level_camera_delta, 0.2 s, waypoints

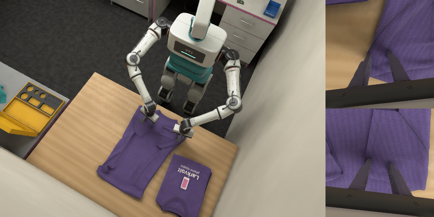R 30 1639 629, -1 100 -1, -75 0 66, 43. L 249 1639 518, -1 100 0, -95 -1 31, 41. Base. Camera 2456, 7 91 41, 100 -8 0

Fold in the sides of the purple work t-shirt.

R504504498500501499501 L510502496500500499501 B501500500
